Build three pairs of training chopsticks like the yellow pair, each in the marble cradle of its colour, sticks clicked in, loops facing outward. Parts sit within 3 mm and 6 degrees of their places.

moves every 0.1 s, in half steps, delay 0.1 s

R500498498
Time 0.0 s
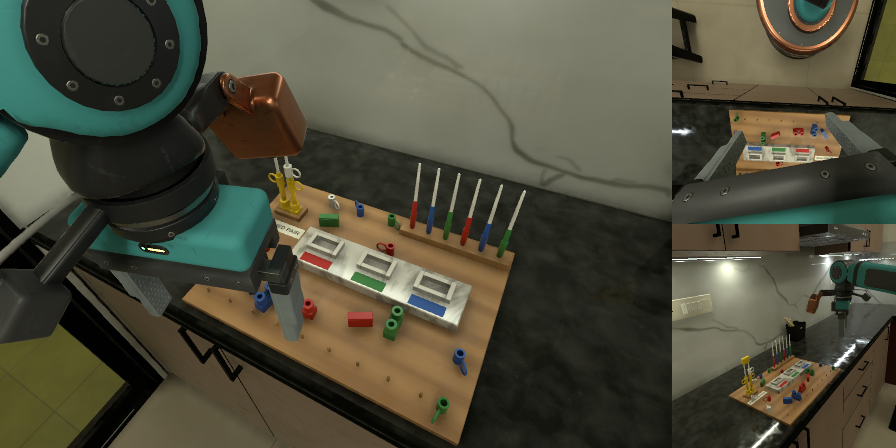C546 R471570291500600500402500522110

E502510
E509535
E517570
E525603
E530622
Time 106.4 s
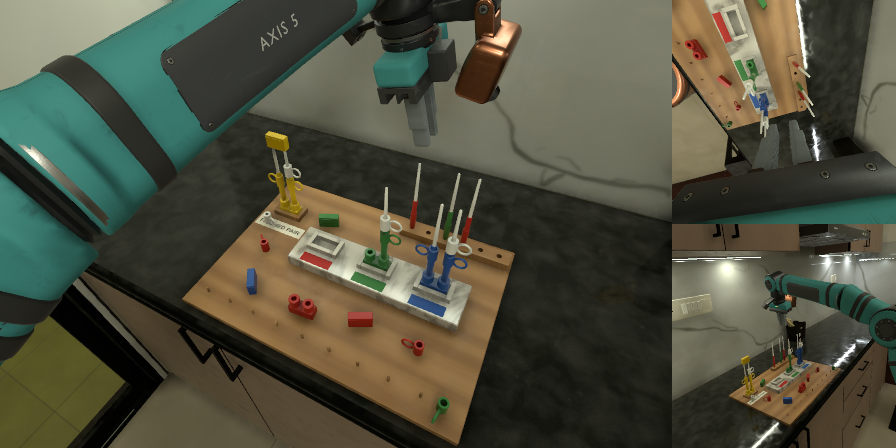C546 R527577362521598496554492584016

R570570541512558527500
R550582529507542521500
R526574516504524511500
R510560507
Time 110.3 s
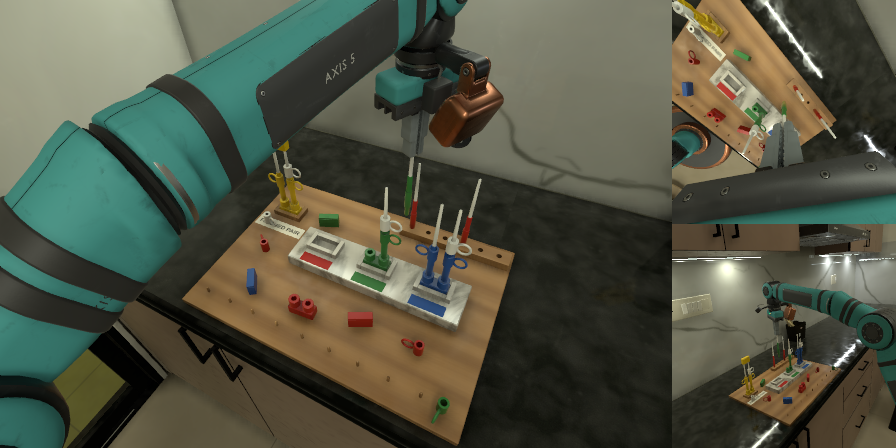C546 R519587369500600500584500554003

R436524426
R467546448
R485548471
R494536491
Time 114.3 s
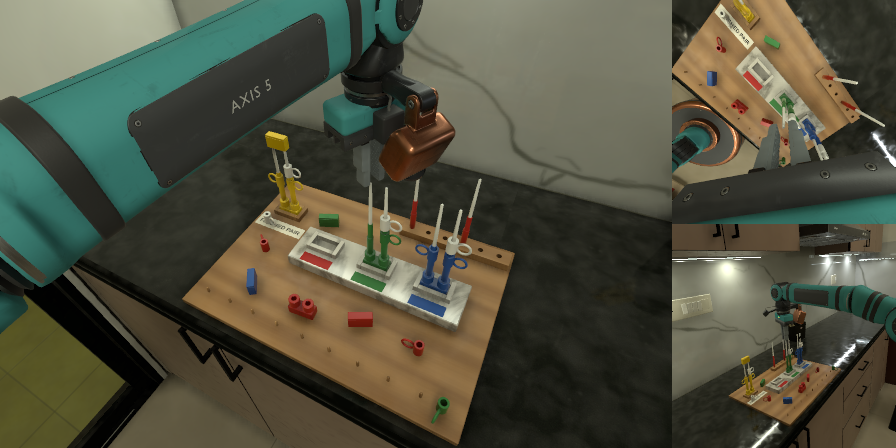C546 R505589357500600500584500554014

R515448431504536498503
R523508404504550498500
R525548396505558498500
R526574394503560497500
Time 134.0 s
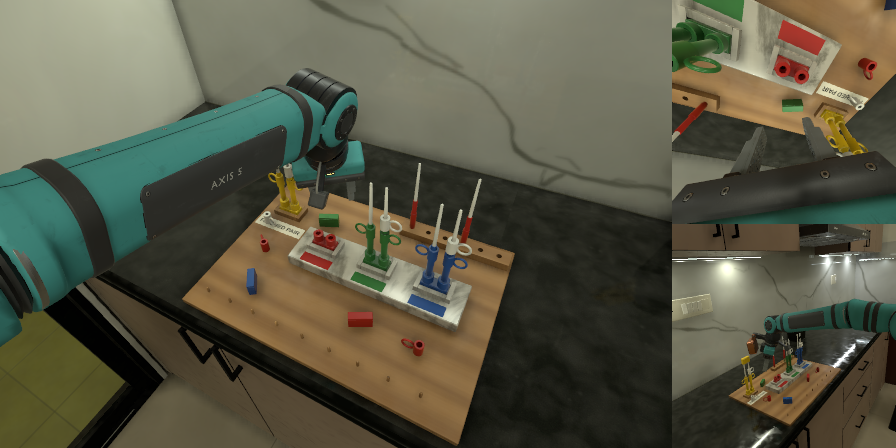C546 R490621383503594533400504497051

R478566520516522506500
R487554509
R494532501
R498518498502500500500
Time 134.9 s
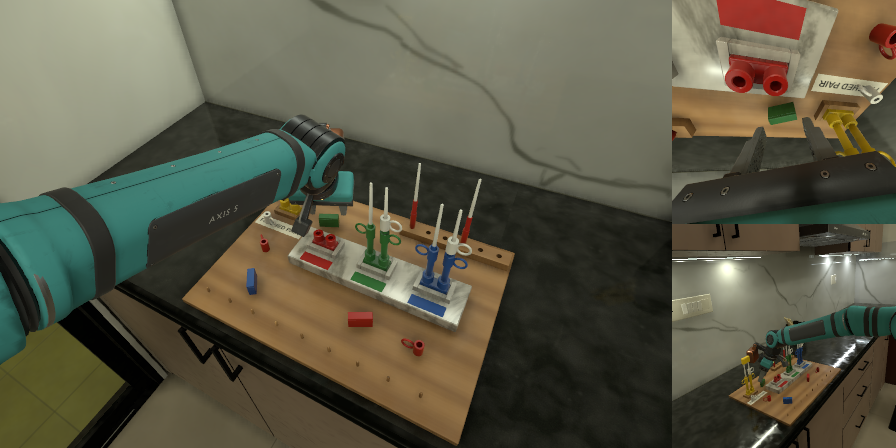C546 R487633387505591542401500511051

R498528498
R498534498
R498530498
R498522498
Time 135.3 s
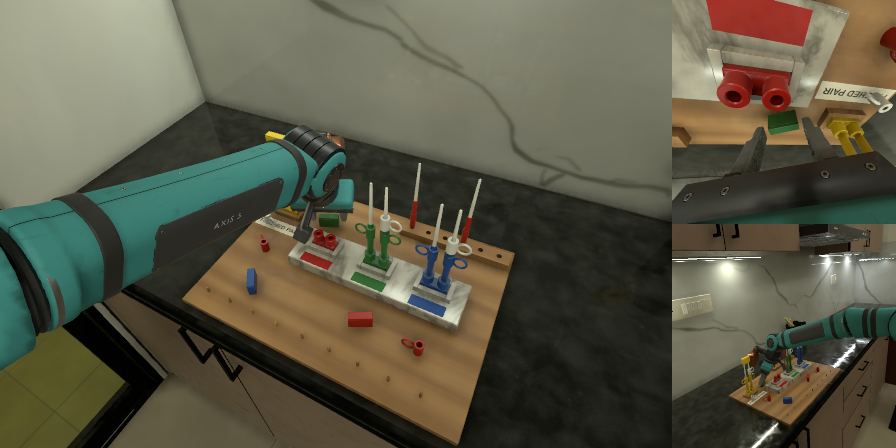C546 R487637387505591542401500511051

hold
hold
hold
R500498500500500500460
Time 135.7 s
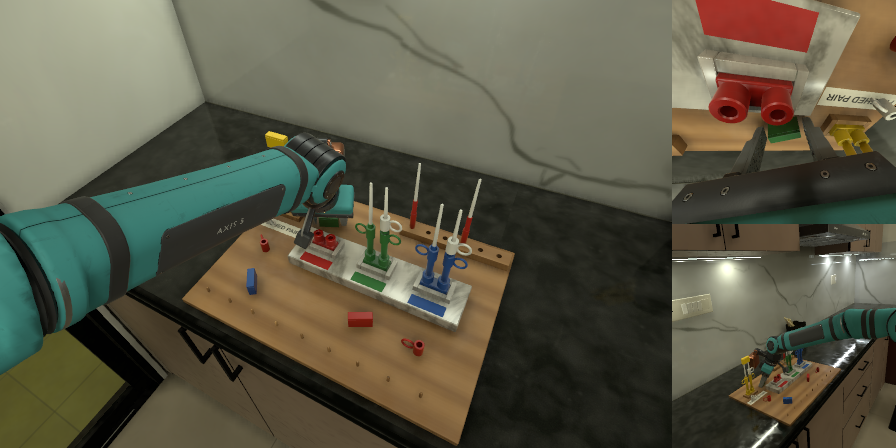C546 R486640387505591542401500511051

R500498500500500500460
R498498498500500500460
R498498498500500500490
R498498498500500500490
R498498498500500500490
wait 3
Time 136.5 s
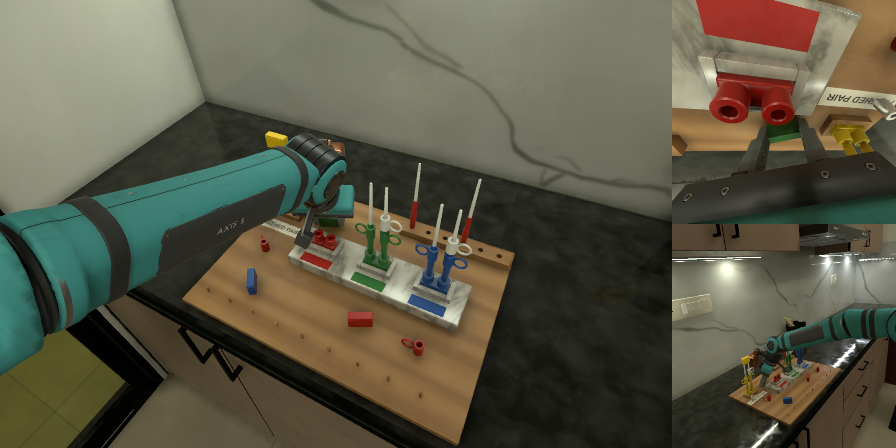C546 R487640387504591542401500511039

hold
R498490498
R500480498
R504450498
R512420495500502500500
R529392485500508500500
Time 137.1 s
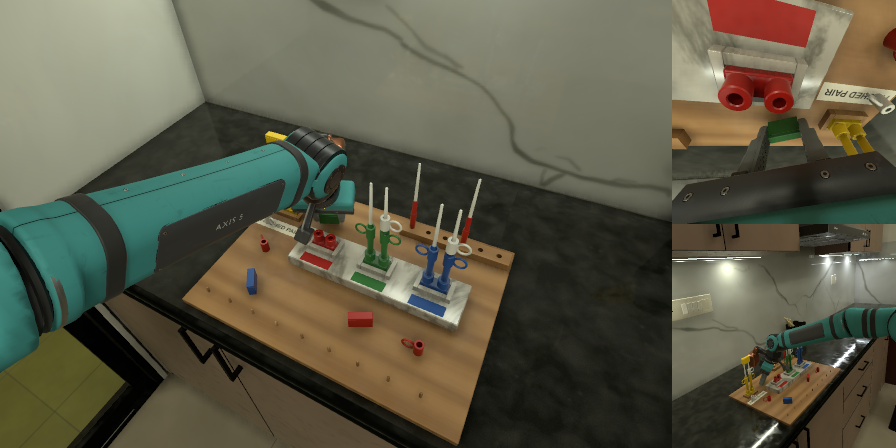C546 R487636387504591542401500511039

R550378475500514500500
R572376465498520500500
R583378460498524500500
R581382450498526500500
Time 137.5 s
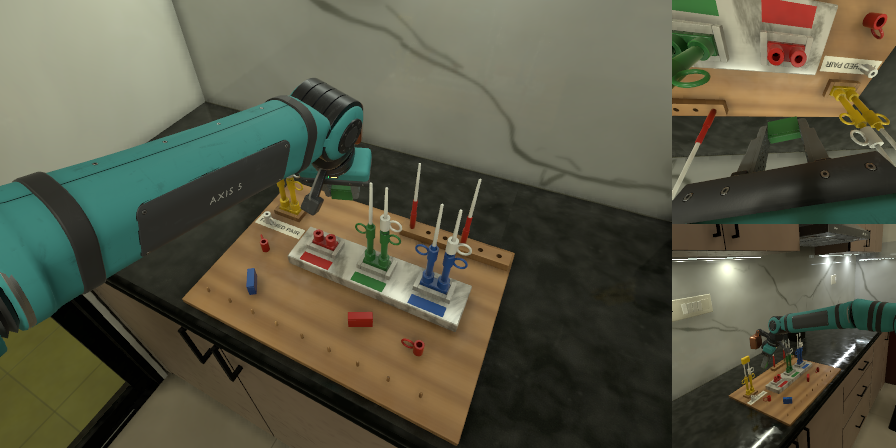C546 R496616383507591541402499519039

R569382438500526498500
R544382423500526498500
R524384412501526498500
R507396409501524497500
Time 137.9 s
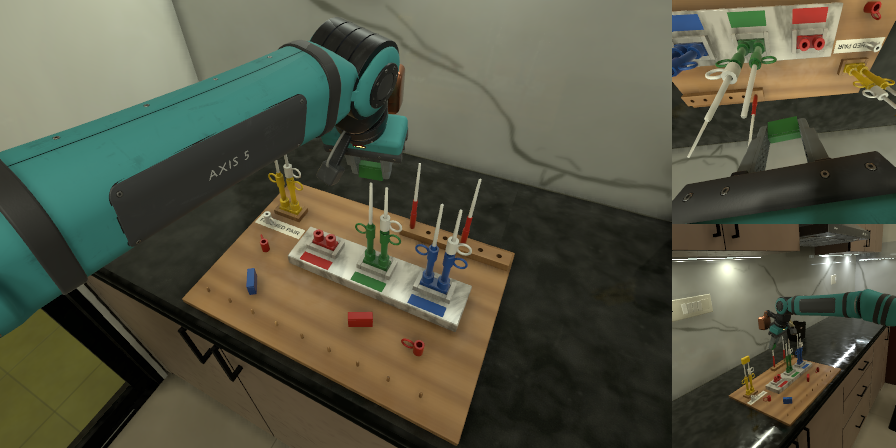C546 R508596372514591539406499534039

R502412416502522499500
R501444430500516500500
R500472447500512500500
R500494464499508498500
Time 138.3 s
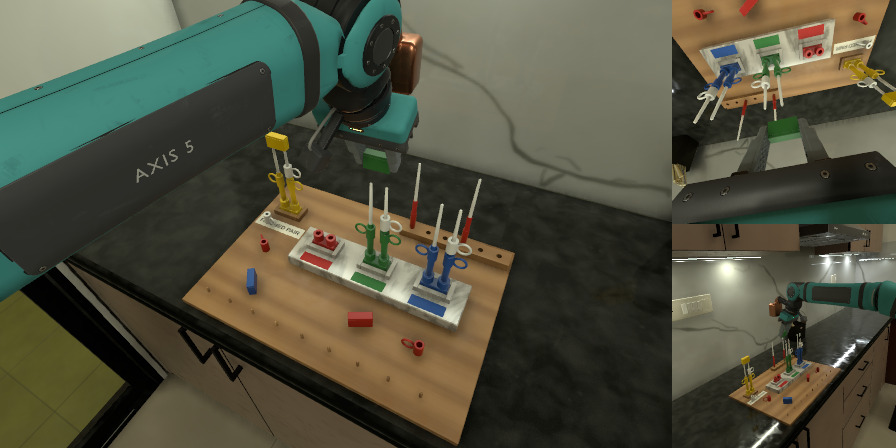C546 R508583358519591538411499545039

R499500480
hold
R496500497
hold
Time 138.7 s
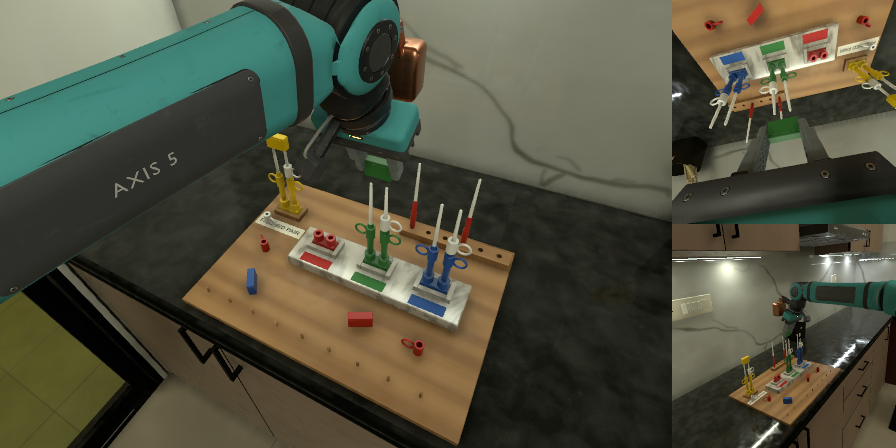C546 R509583355520591537412500548039

hold
hold
R497504499500496500500
R497512499500490500500
R497518499
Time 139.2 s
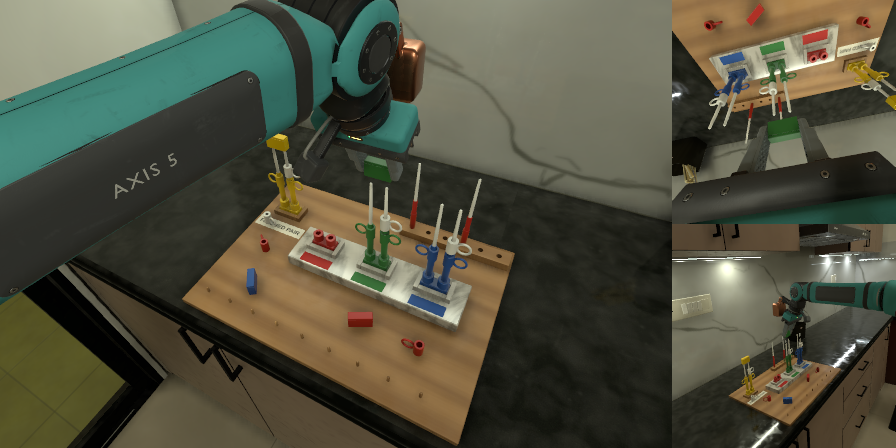C546 R509584355520591537411500547039

R497518499
R497516499
R497516499
R498518496500504500500
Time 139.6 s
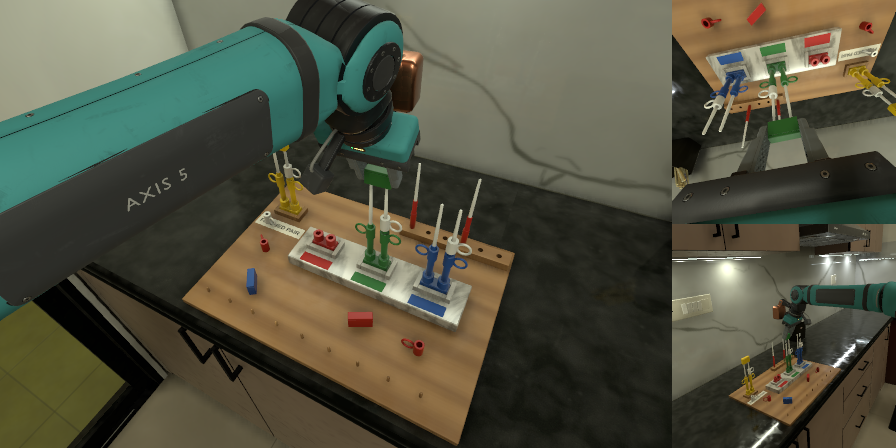C546 R509587355519591538410500544039

R498520496500506500500
R498520496500508500500
R497518499500506500500
R497514499
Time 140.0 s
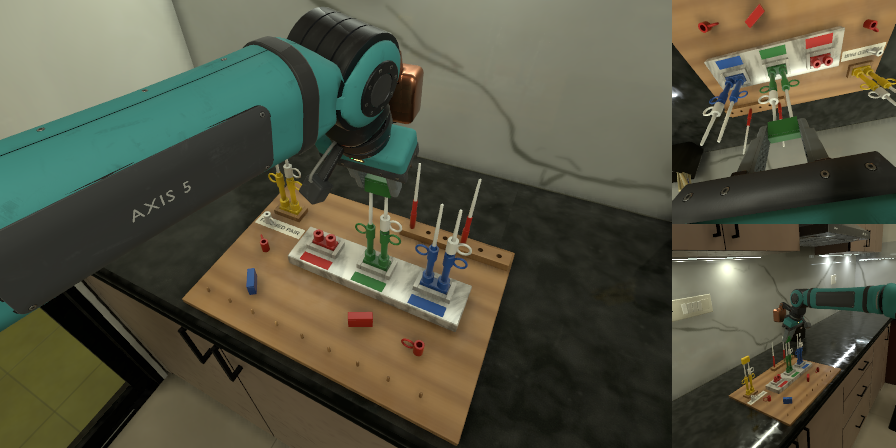C546 R509591355520591537412500547039

R497508499500502500500
R499502498
hold
hold
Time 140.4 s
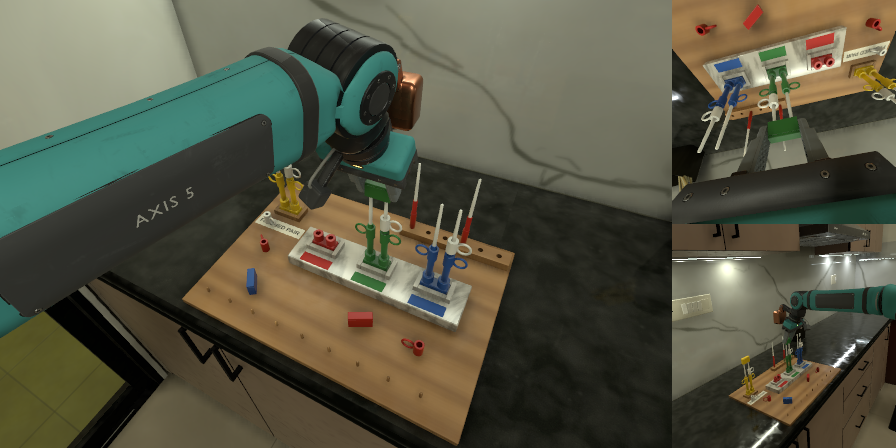C546 R509593355520591537412500548039

hold
R497496499500500500510
R497496499500500500509
hold
hold
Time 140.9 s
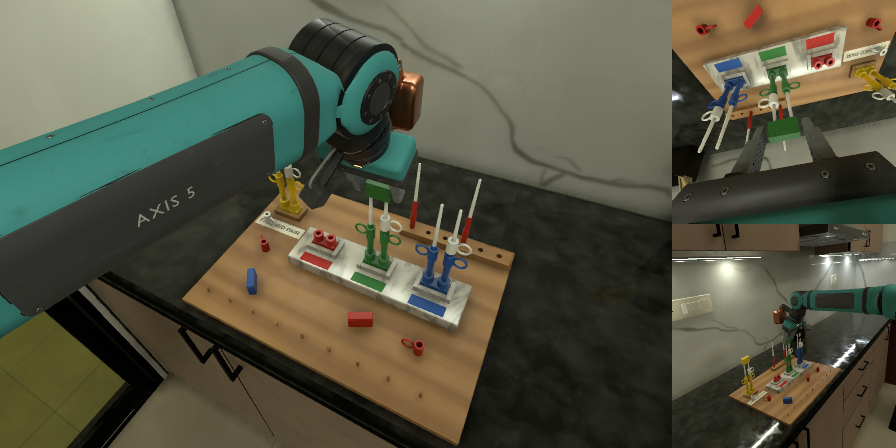C546 R509593355520591537412500548048

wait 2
R496490497
R496480497
R496452497
R487428498497498499500
R454432495488488500500
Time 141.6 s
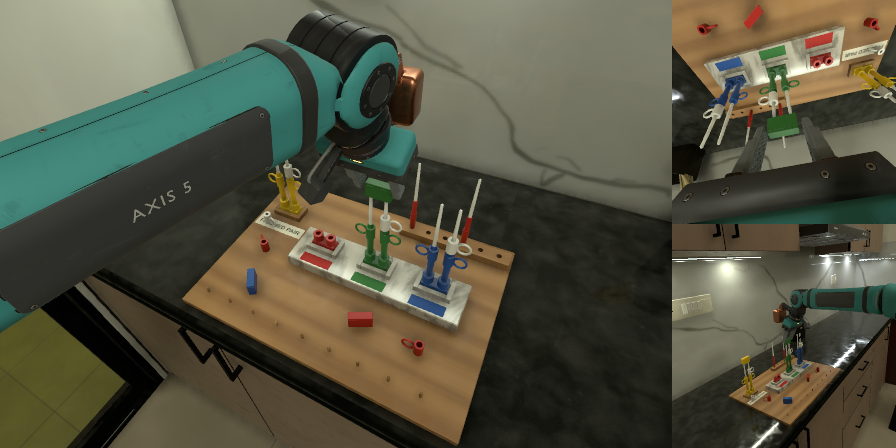C546 R509590355520591537412500548048

R416458491479476500476
R384504489471466501500
R371538488470462503500
R366560488469460504500
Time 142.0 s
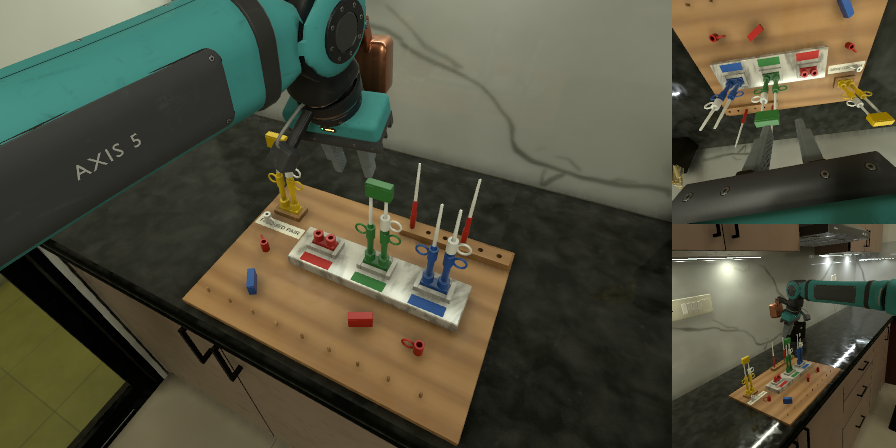C546 R498582354516594530407504538024

R367566486470460506500
R366568486471460508500
R367568486471460510500
R371576488473460510500
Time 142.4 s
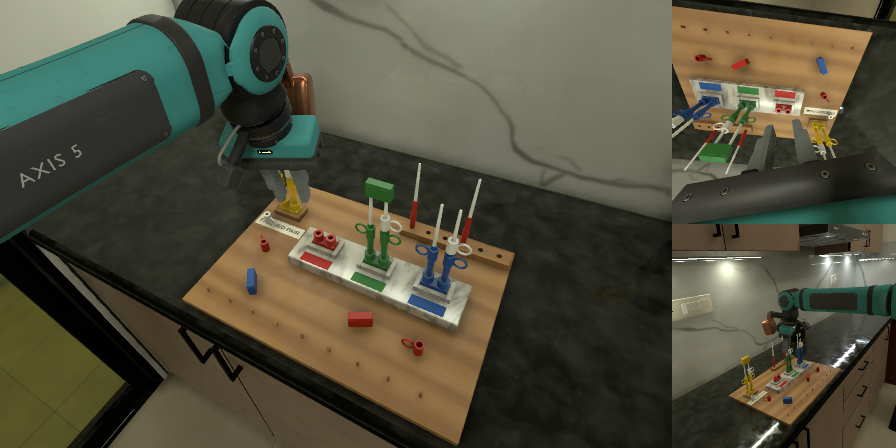C546 R475593352509598516401507514024

R383588489477464512500
R414610491482474510500
R448624494490484508500
R476628496
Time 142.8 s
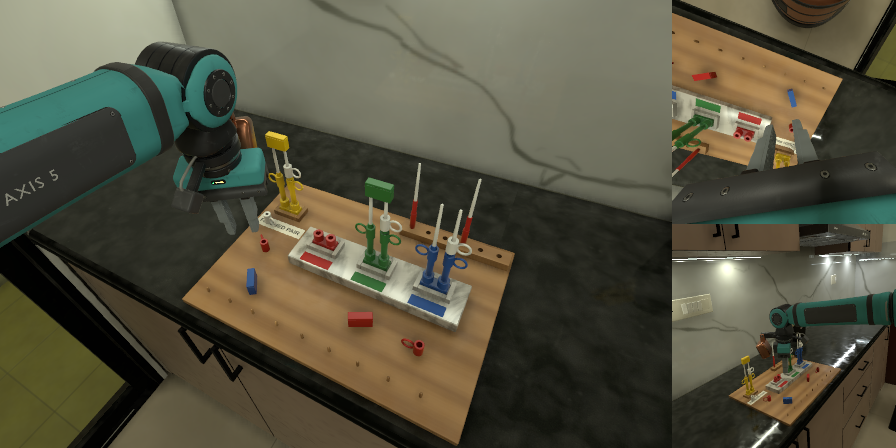C546 R455608351502600502400502492024

R490616497
R496590498
R498564498500500500500
R498538498
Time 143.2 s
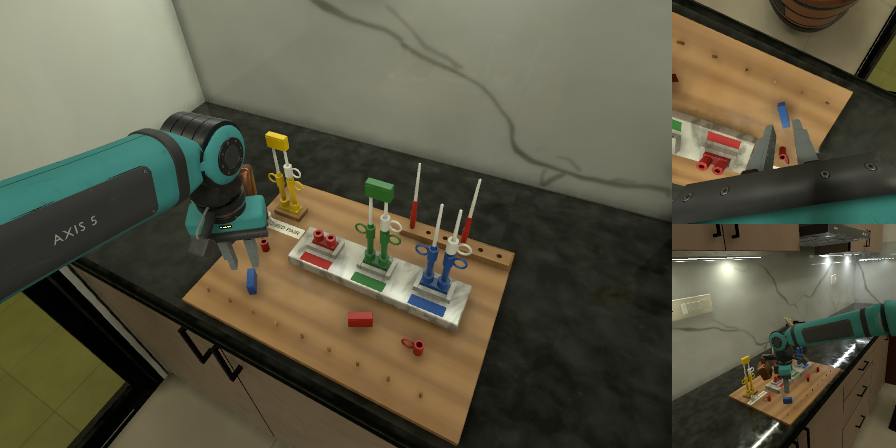C546 R452629350500600500401500489024

R498518498
R498506498
hold
hold
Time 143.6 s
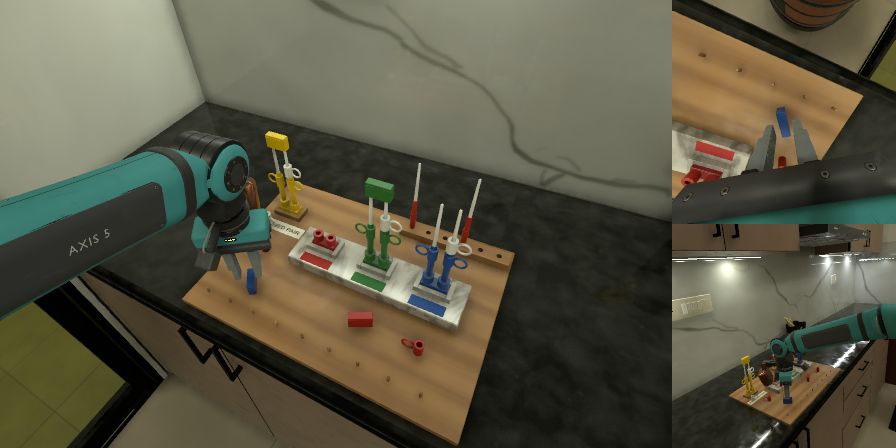C546 R452634350500600500401500488024

hold
hold
R500498500
hold
hold
R500498498
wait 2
R500506498
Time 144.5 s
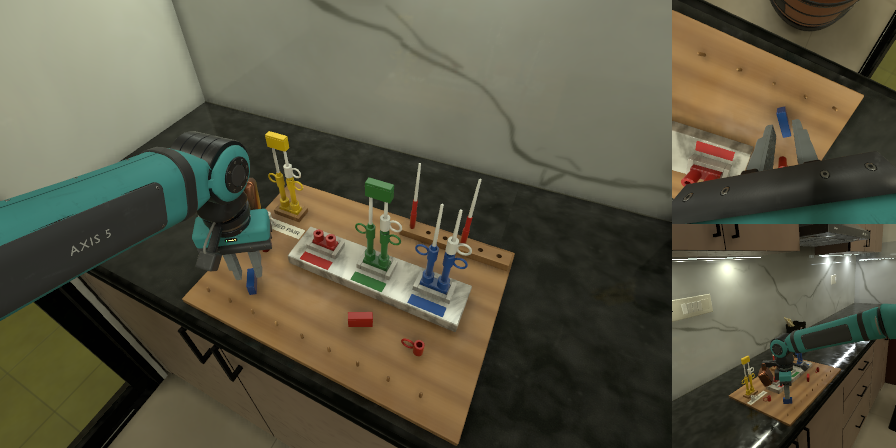C546 R452634350500600500401500488024

R500514500
R500524500
R498528500
R498526498
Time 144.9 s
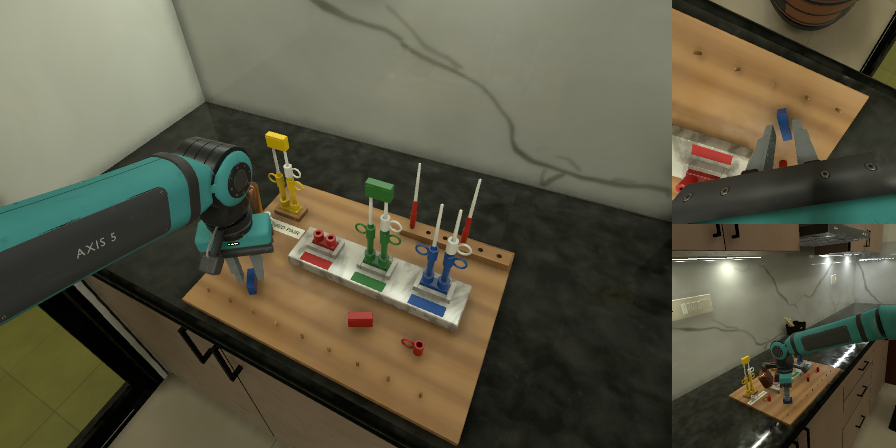C546 R452636351500600500401500488024

R498520498
hold
hold
hold
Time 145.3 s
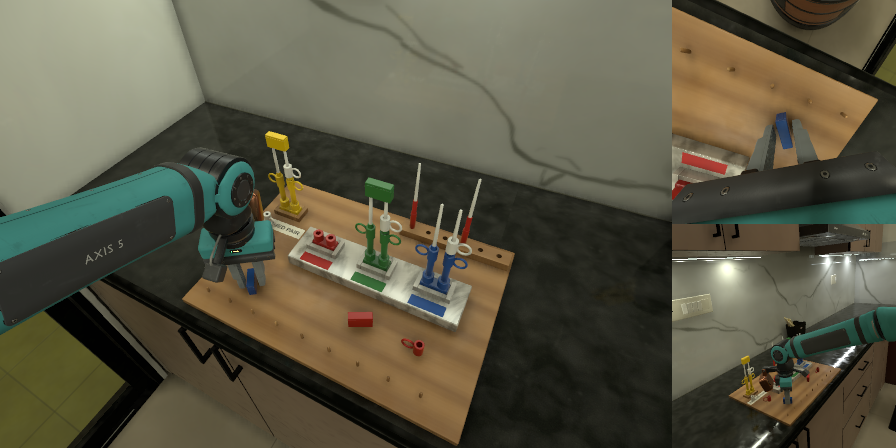C546 R452641351500600500401500488024

R498498498500500500476
hold
hold
hold
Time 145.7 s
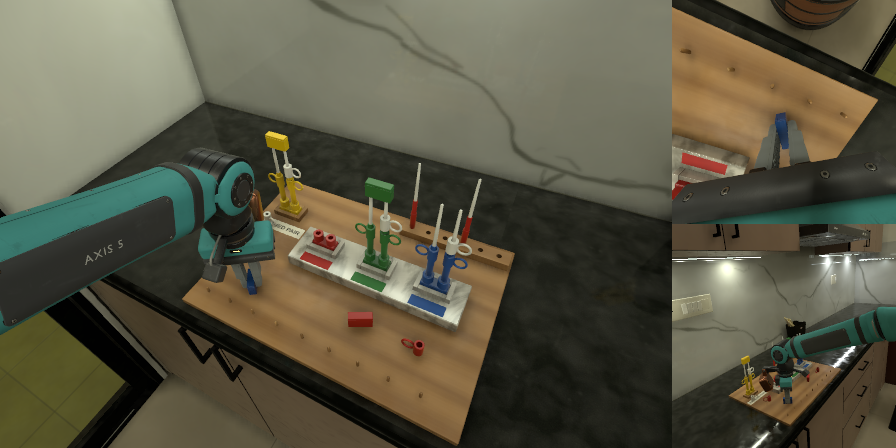C546 R452641350500600500401500489012

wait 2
R500490500
R500480500
R504450498500504500500
R511422495500510500500
R531396495500524500500
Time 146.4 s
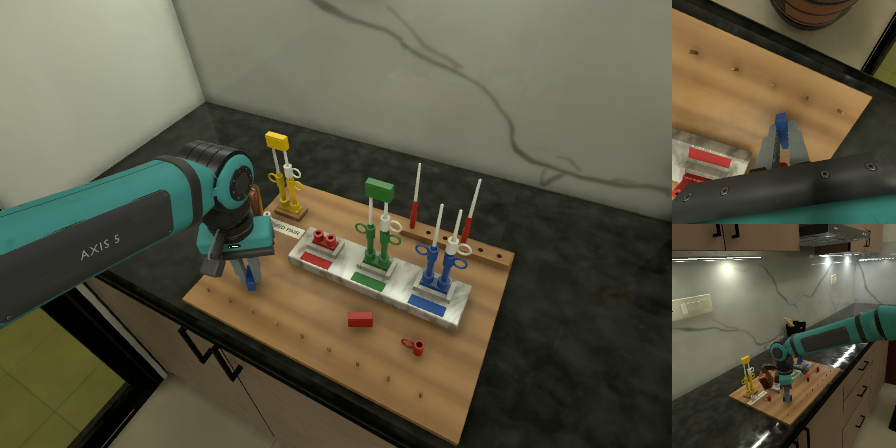C546 R453636351500600500401500490012

R553386493500540500500
R575388493500556500500
R586392490500566500500
R591398488500572498500
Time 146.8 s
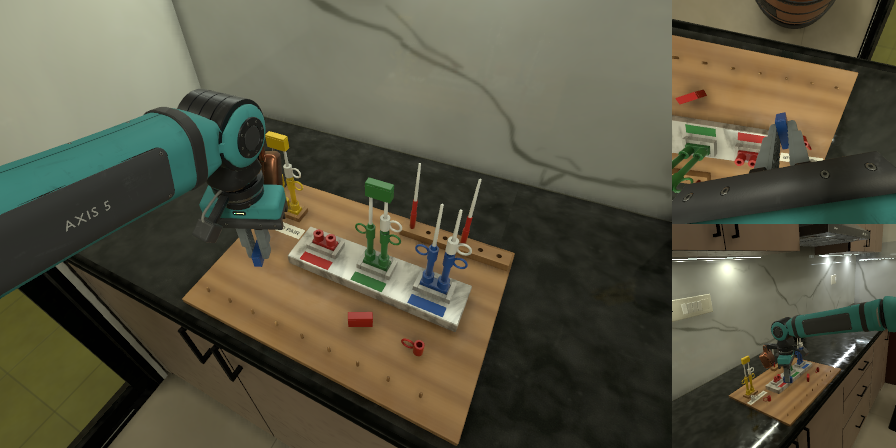C546 R462617350499600500401499514012

R591400488500572498500
R591400488499572498500
R591398488499572498500
R593402489499574498500
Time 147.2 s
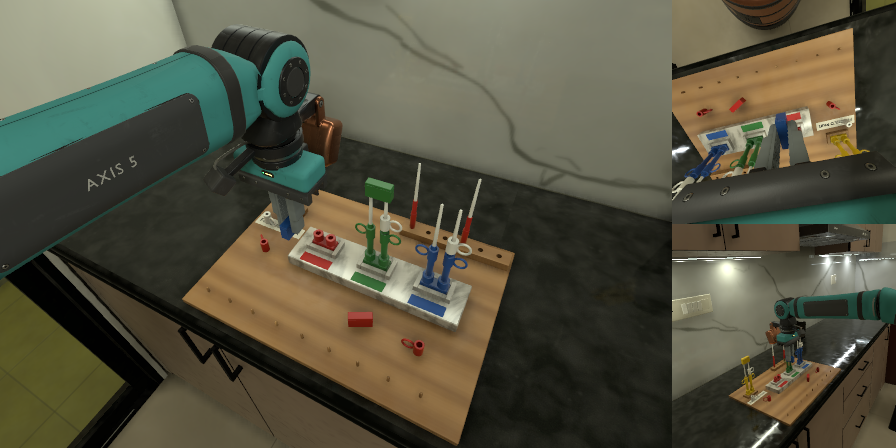C546 R478600348500600500416499554012

R595406488499576498500
R597416487500578500500
R601426487500580500500
R606434487500582500500
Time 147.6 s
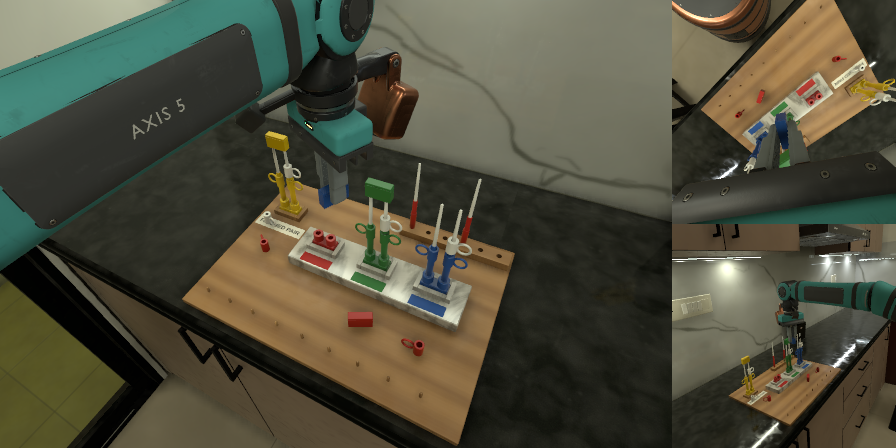C546 R495585346500600500449499586012

R607440488498584499500
R607442488498584499500
R605446487498586500500
R606456486500584498500
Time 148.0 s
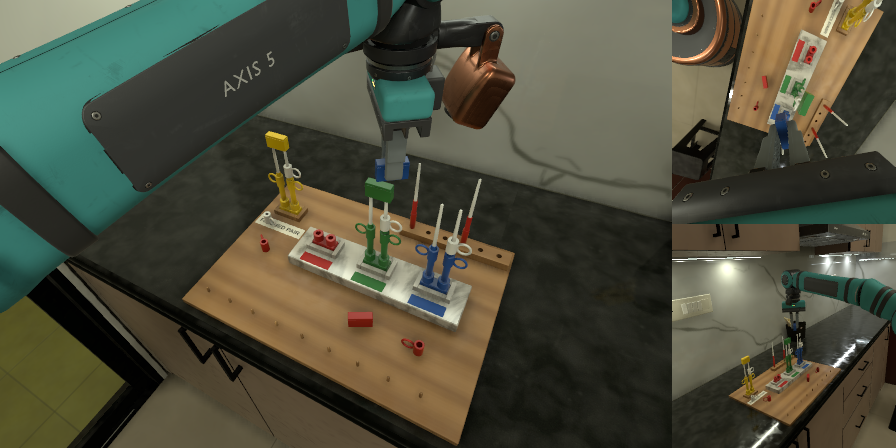C546 R511576344499600500490500600012

R602474487500582498500
R577518489500562498500
R546558495500540500500
R518574497
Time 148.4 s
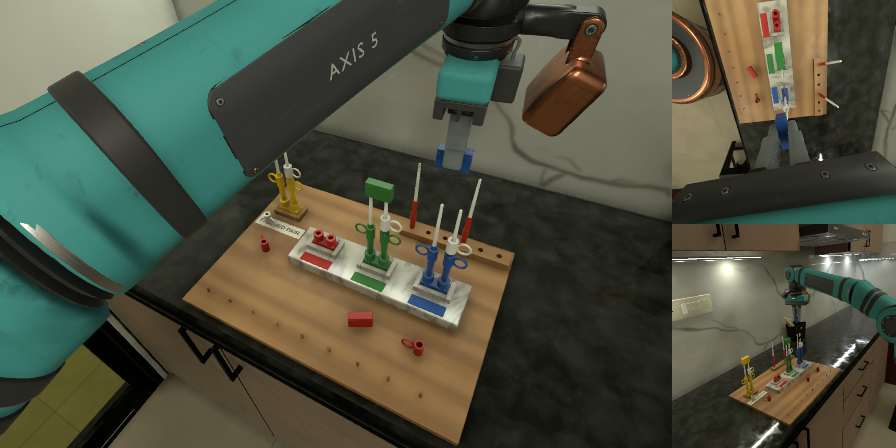C546 R530573342500600500541500591012

R504560498
R498536496
R497518499
R497506499
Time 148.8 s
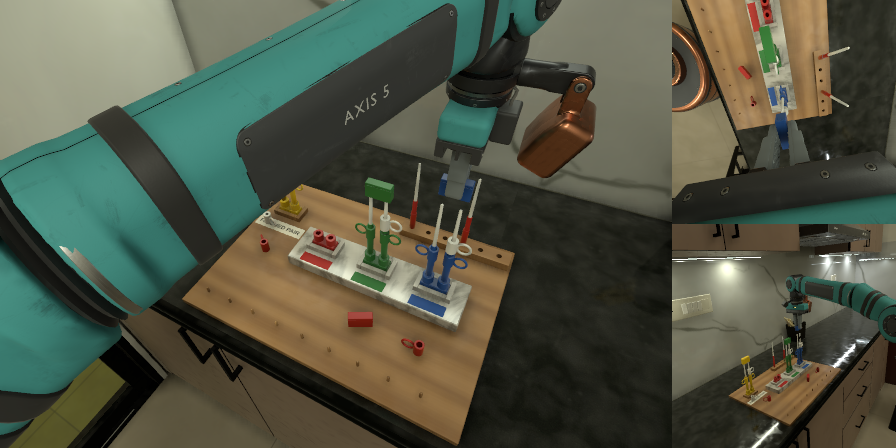C546 R531582342500600500545500590012

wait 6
R496496497
hold
hold
R497504499498506501500
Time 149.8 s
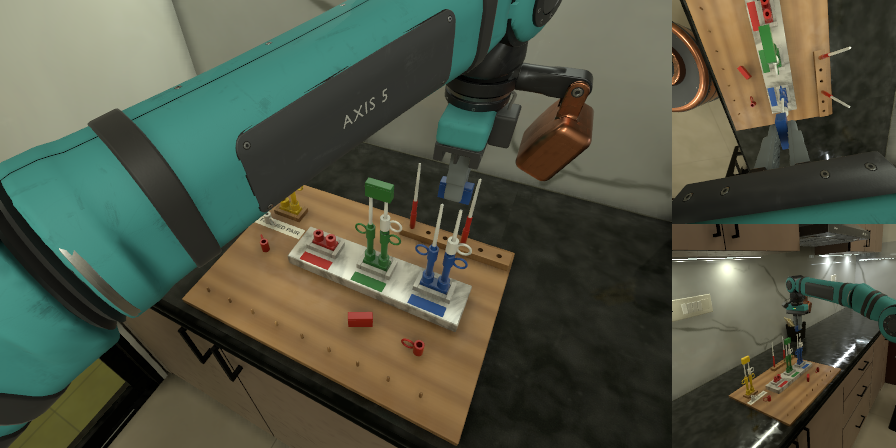C546 R531583342500600500544500590012

R497512499498510501500
R497518499
R496516497
R496514497
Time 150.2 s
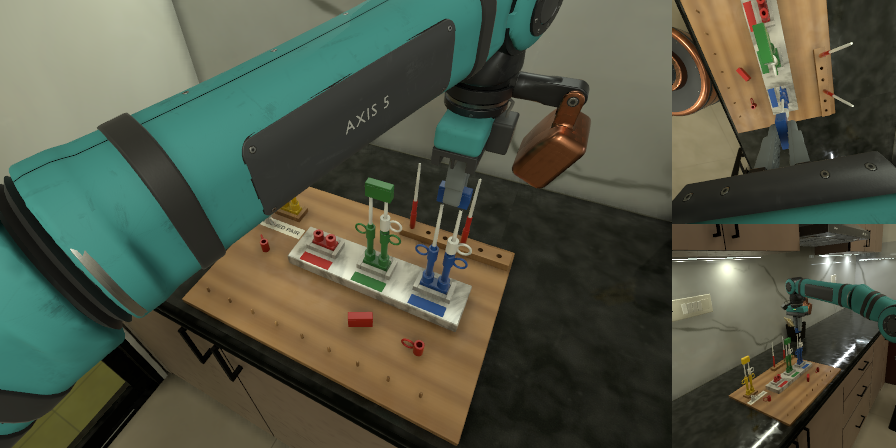C546 R531586342499600499548501588012

R496514497
R497518499
R499520498
R499520498
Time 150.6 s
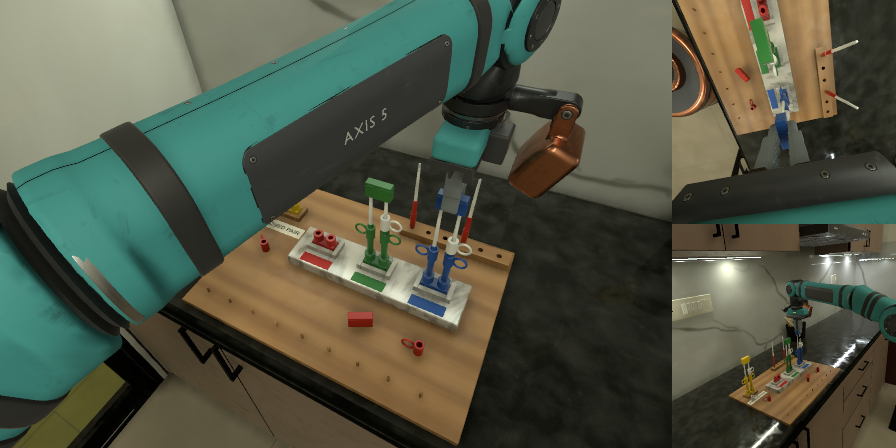C546 R531589342499600500548501588012

R499518498
R497514499499498498500
R497508499
hold
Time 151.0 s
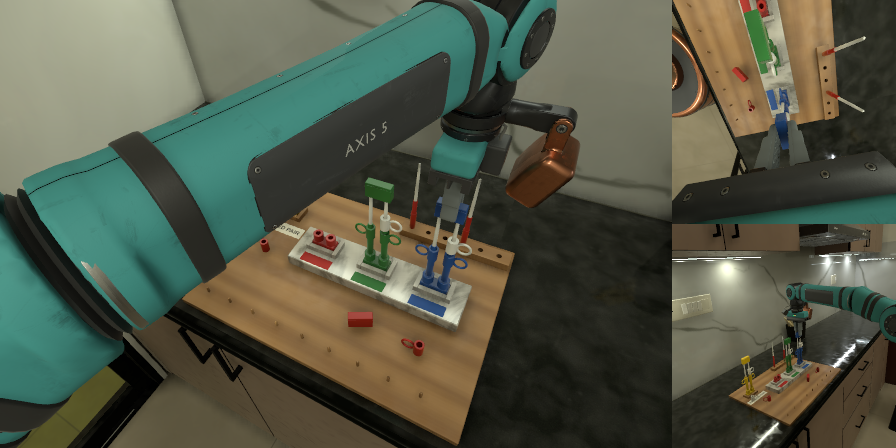C546 R531593342500600499548501588012

hold
hold
R497498499500500500510
R497498499500500500509
hold
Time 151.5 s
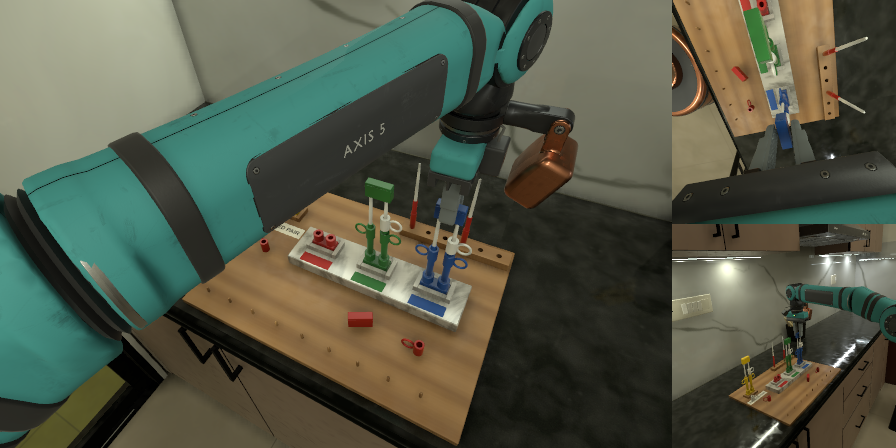C546 R531593342500600499547501588022

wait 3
R499490498
R499480498
R500454500
R503432505
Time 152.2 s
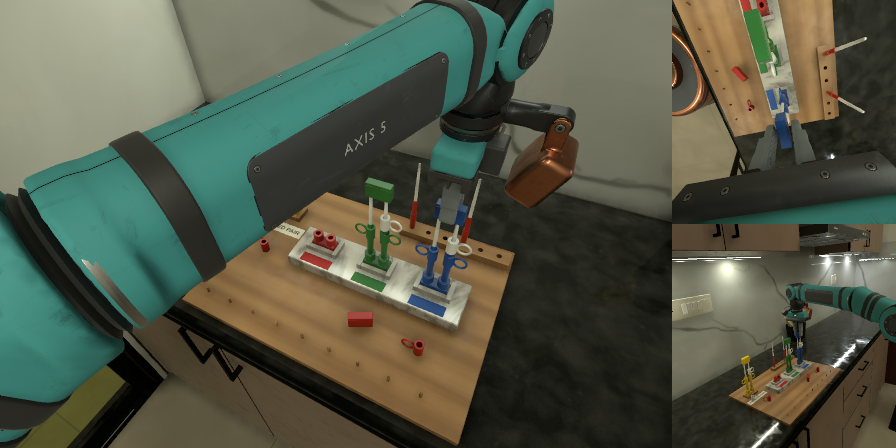C546 R531593342500600499547501588021

R518426529500504500500
R538438557500510500495
R557472583500524500500
R565504594500538500500
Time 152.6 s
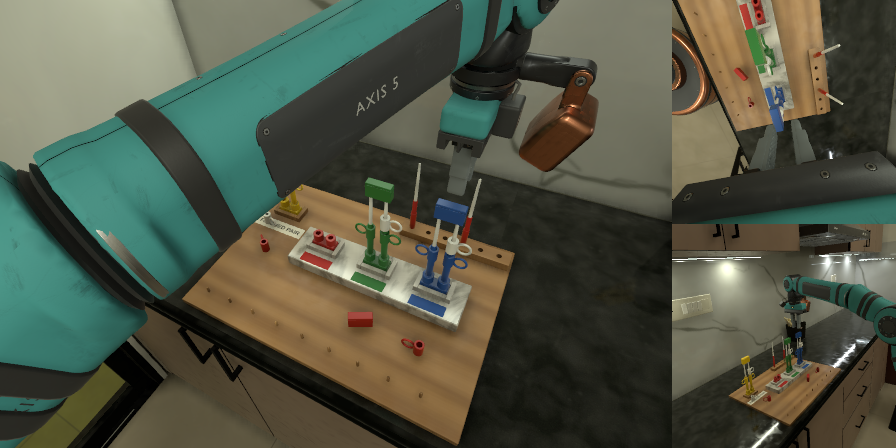C546 R534581346500600499549501587018

R561526589502556499500
R553538580502564499500
R539554559502558499500
R526568539501544499500
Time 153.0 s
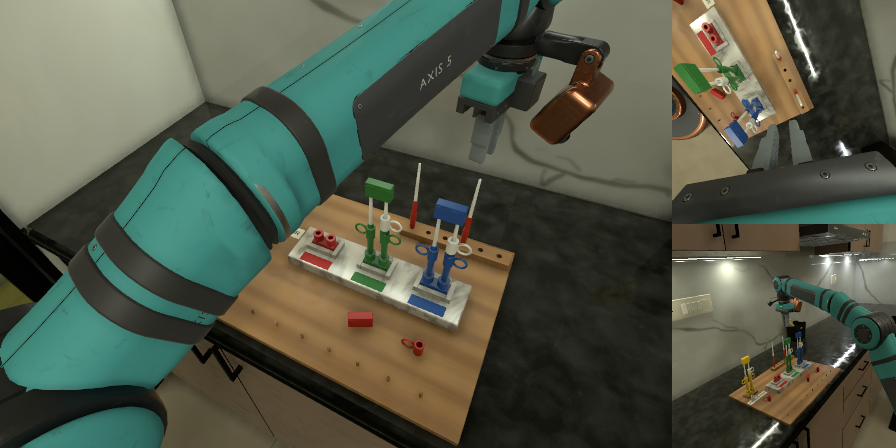C546 R545584362500600499572500570016

R512568520500524500500
R504552508500512500500
R499532502
R500516500
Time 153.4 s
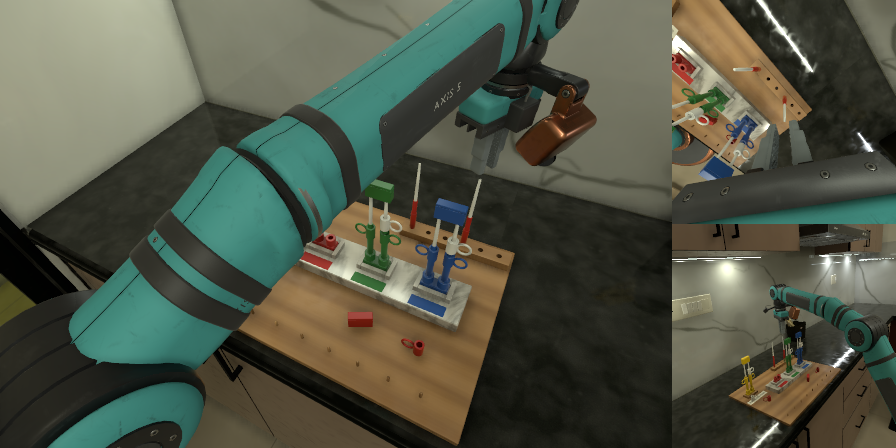C546 R549594367500600499584500555016

hold
hold
hold
R497506498503500499500
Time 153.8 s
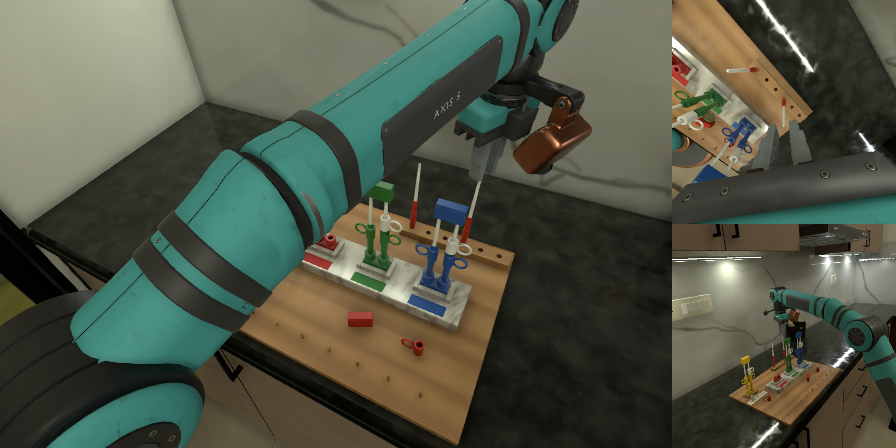C546 R549598367500600499584501554016

R497518498
R498534496
R498544496
R497546498
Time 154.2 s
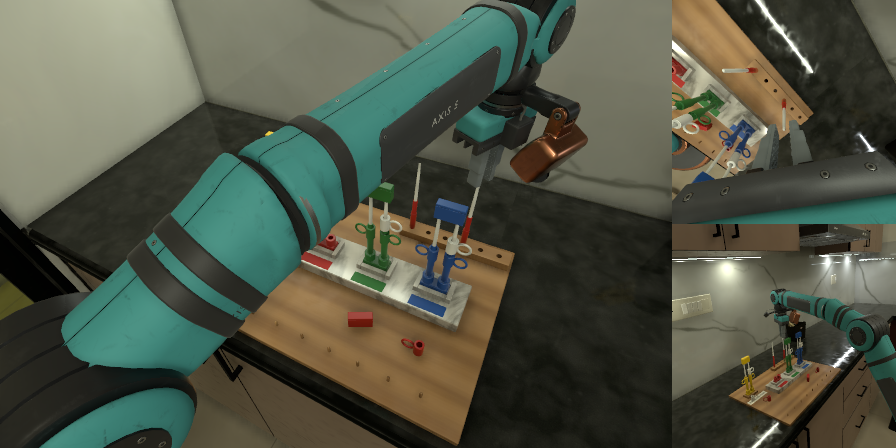C546 R549602367500600500584500554016

R497542498
R497528498
R498518499
R498506499
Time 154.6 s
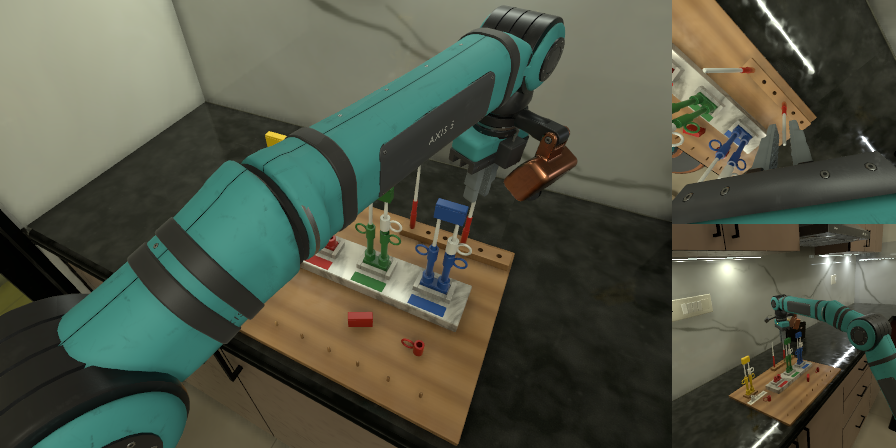C546 R549609367500600500584500554016

hold
hold
R497496498500500500484
hold
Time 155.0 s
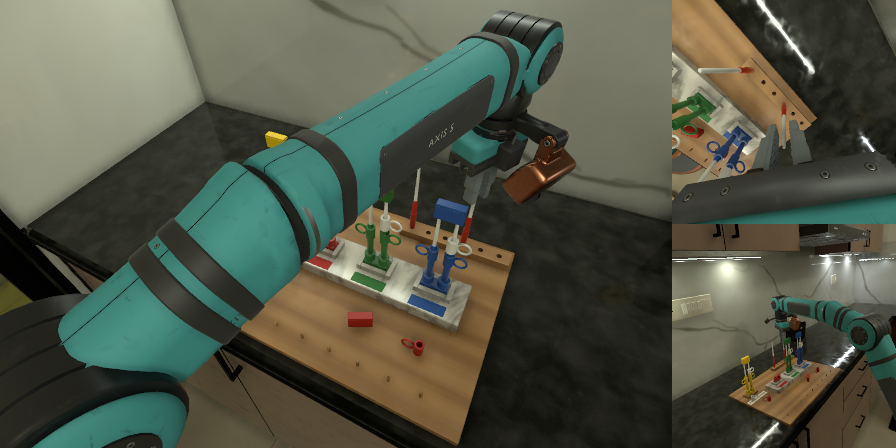C546 R549610367500600500584500554016

hold
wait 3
R498490499
R498478499
R497450498
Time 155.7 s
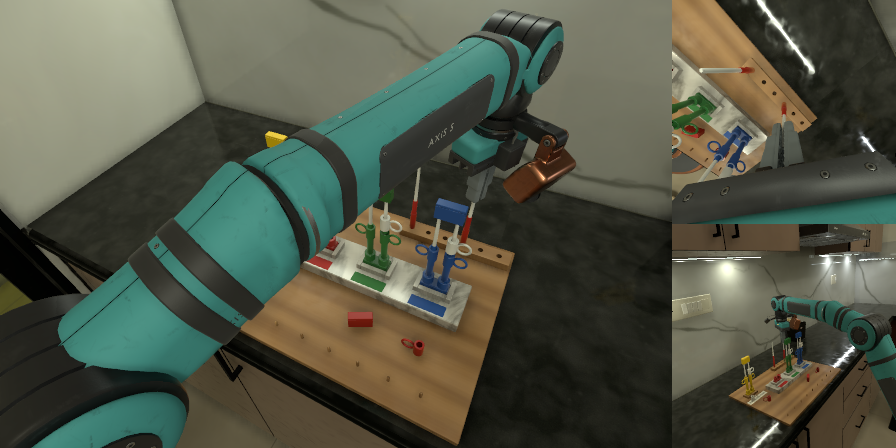C546 R549609367500600500584500554004

R489424498
R466398497
R438388496
R405394496
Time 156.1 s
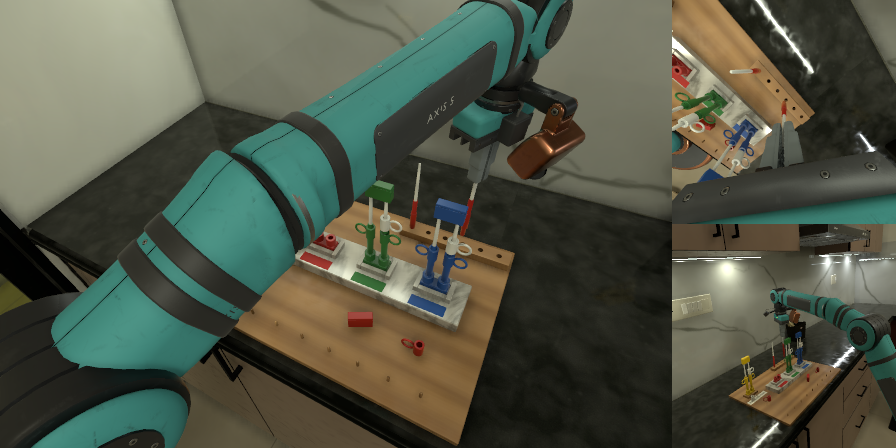C546 R546597367500600500584500554004

R384406495
R370424495
R363440496
R357462494
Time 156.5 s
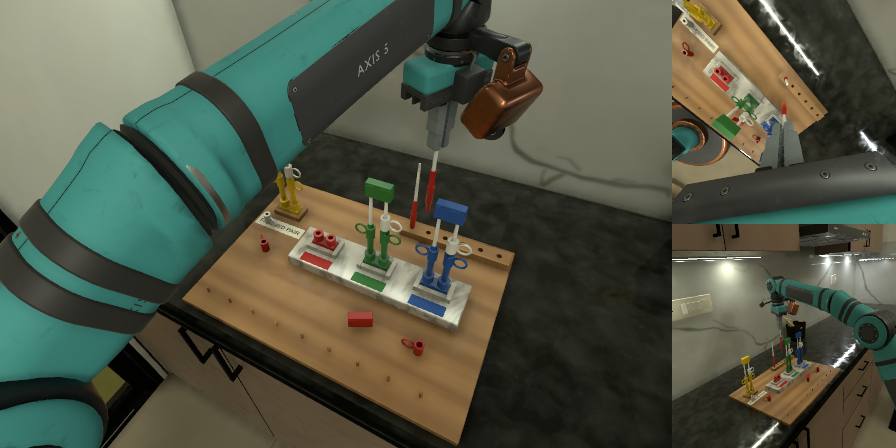C546 R527581367500600500584500554004

R352486494
R352508494
R361526494
R386548496500498500500
